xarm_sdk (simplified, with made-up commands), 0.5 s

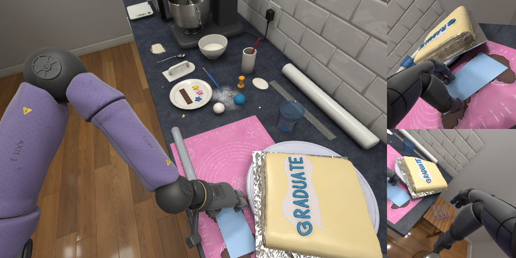R 414 11 226, 0 0 -100, 100 0 0, 83, tips 17 -11 104, 26 92 107, 7 92 107. L 476 255 20, 0 0 -100, -100 0 0, 46, tips 17 -9 106, 26 -71 106, 7 -71 106. Camera 411 131 566, 11 59 -80, 94 -32 -11
right.set_servo_cartesian([413.9, 10.8, 225.6, -179.9, 0.1, 89.9])
right.set_gripper_position(850)
right.move_thumb(16.7, -10.8, 104.2)
right.move_index(26.3, 91.7, 106.6)
right.move_middle(7.2, 91.7, 106.6)
left.set_servo_cartesian([475.5, 255.2, 19.8, 179.8, -0.2, -90.3])
left.set_gripper_position(477)
left.move_thumb(17.0, -9.5, 105.7)
left.move_index(26.3, -71.5, 106.4)
left.move_middle(7.2, -71.4, 106.4)

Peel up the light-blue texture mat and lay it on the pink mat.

right.set_servo_cartesian([414.1, 10.8, 225.5, -180.0, 0.0, 89.9])
left.set_servo_cartesian([475.1, 254.8, 17.3, 179.6, -0.3, -90.2])
left.set_gripper_position(341)
left.move_thumb(17.0, -16.1, 105.7)
left.move_index(26.3, -64.1, 106.5)
left.move_middle(7.2, -64.1, 106.5)
